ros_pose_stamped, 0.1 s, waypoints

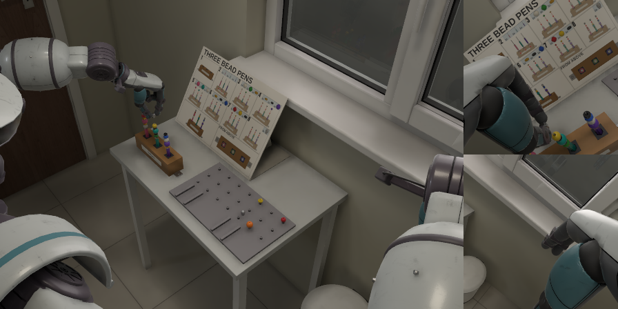R 594 -582 1176, -1 0 -100, 100 0 -1, 119, tips 21 -14 152, 30 130 154, 6 130 155. L 753 324 918, 5 0 -100, -97 25 -5, 0, tips 21 -43 153, 24 -71 155, 9 -56 78. Base. Camera -16 -640 1823, 57 47 -67, 64 -77 0
right_pose: {position: {x: 0.5939, y: -0.5819, z: 1.1762}, orientation: {x: -0.707, y: -0.707, z: 0.002, w: 0.003}}
right_gripper: {position: 0.1190}
right_thumb: {thumb_x: 0.0213, thumb_y: -0.0136, thumb_z: 0.1519}
right_index: {index_x: 0.0300, index_y: 0.1296, index_z: 0.1536}
right_middle: {middle_x: 0.0057, middle_y: 0.1303, middle_z: 0.1545}
left_pose: {position: {x: 0.7532, y: 0.3236, z: 0.9183}, orientation: {x: -0.614, y: 0.789, z: -0.015, w: 0.017}}
left_gripper: {position: 0.0000}
left_thumb: {thumb_x: 0.0214, thumb_y: -0.0433, thumb_z: 0.1532}
left_index: {index_x: 0.0244, index_y: -0.0709, index_z: 0.1553}
left_middle: {middle_x: 0.0089, middle_y: -0.0560, middle_z: 0.0783}
base: {forward: 0.0000, left: 0.0000, turn_left: 0.000}

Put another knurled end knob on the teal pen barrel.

right_pose: {position: {x: 0.5939, y: -0.5823, z: 1.1750}, orientation: {x: -0.707, y: -0.707, z: 0.000, w: 0.000}}
left_pose: {position: {x: 0.7527, y: 0.3291, z: 0.9170}, orientation: {x: -0.616, y: 0.787, z: -0.015, w: 0.018}}
left_gripper: {position: 0.0008}
left_thumb: {thumb_x: 0.0222, thumb_y: -0.0515, thumb_z: 0.1505}
left_index: {index_x: 0.0260, index_y: -0.0620, index_z: 0.1516}
left_middle: {middle_x: 0.0090, middle_y: -0.0560, middle_z: 0.0782}
base: {forward: 0.0002, left: -0.0010, turn_left: 0.001}
